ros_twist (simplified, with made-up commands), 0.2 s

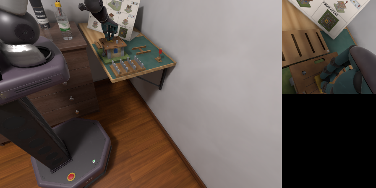R 466 167 906, 1 -1 -100, 89 46 0, 3, tips 15 36 124, 24 52 125, 6 55 125, -10 42 58, -22 41 53. Base. Camera 68 -573 1293, 48 49 -73, 77 -63 9

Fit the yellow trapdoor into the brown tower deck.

twist: {linear: {x: -0.001, y: 0.000, z: -0.005}, angular: {x: 0.00, y: 0.00, z: 0.00}}
gripper: {position: 0.000}
thumb: {thumb_x: 0.000, thumb_y: 0.000, thumb_z: 0.000}
index: {index_x: 0.000, index_y: 0.000, index_z: 0.000}
middle: {middle_x: 0.000, middle_y: 0.000, middle_z: 0.000}
ring: {ring_x: 0.000, ring_y: 0.000, ring_z: 0.000}
little: {little_x: 0.000, little_y: 0.000, little_z: 0.000}
cmd_vel: {linear: {x: 0.000, y: 0.000}, angular: {z: 0.00}}
